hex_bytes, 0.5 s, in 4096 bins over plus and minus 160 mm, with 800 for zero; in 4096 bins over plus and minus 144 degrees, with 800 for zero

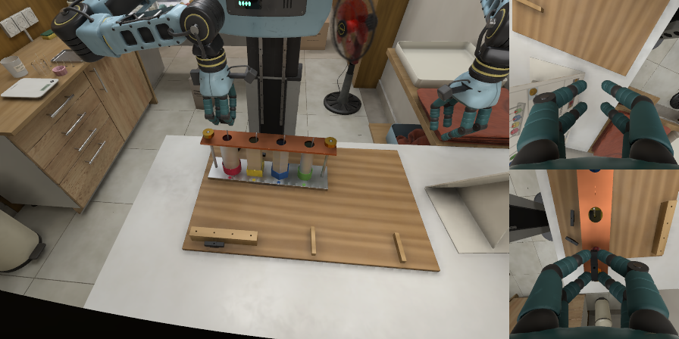R -92 395 508, 4 100 0, -16 0 -99, 6, tips 19 -11 131, 19 11 131, -19 12 131, -19 -11 131. L 431 407 455, 0 100 0, -27 0 96, 19, tips 19 18 131, 19 -18 131, -19 -18 131, -19 18 131. Base. Camera 608, -3 76 65, 100 4 0

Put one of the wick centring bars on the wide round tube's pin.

7F4811959800800800FFF800800800800800800800800800800800800800800800800800800D49800800800800800800800800800800800800800800800
